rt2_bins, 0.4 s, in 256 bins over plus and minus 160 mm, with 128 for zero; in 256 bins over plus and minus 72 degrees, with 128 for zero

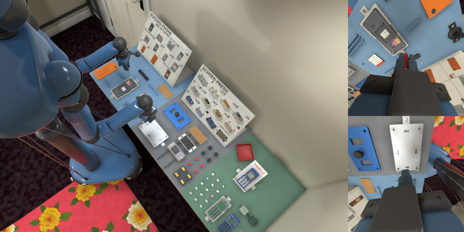R 367 -272 136, 0 0 -100, -99 -15 1, 0. L 466 116 132, 0 0 -100, 75 67 0, 14. Base. Camera 151 -775 1407, 25 31 -92, 79 -62 0

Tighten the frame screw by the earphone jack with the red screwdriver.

0 128 128 128 128 128 128 254 125 122 109 128 128 149 254 128 128 128
